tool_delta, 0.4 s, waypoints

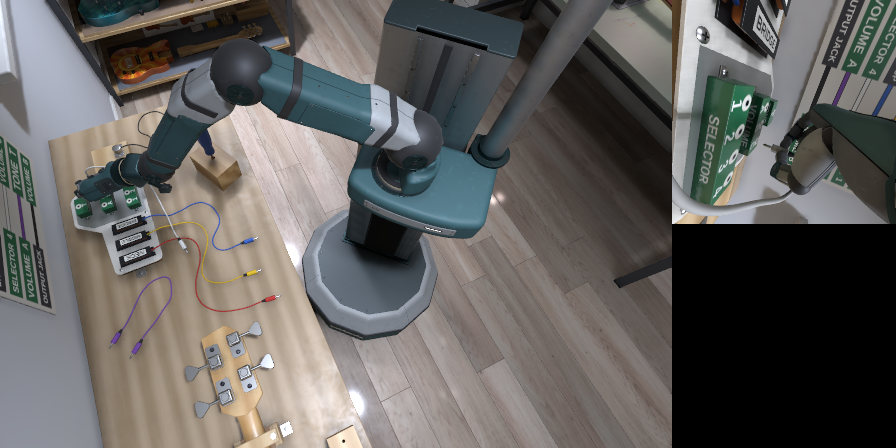R -577 824 501, -68 47 57, -66 -4 -75, 0, tips 17 35 106, 19 55 109, 6 45 63. Base. Camera 1712, 3 90 43, 100 -3 0

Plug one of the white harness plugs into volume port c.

R507500504502506502501t501510495i502490494m500501499 B500500500
